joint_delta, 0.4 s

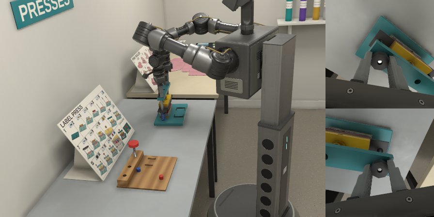R joints 103 -5 -116 61 -72 24 106, 607 -29 979, 0 0 -100, 78 -63 0, 29. L joints 115 15 -127 104 -55 16 -133, 514 148 976, -1 -1 -100, 77 -63 0, 29. Torso joints 756. Base. Camera -687 1573 1759, 58 -69 -43, -79 -61 -9

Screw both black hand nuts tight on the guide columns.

R499499500498499500503495 L501499496498503502465495 B500500500
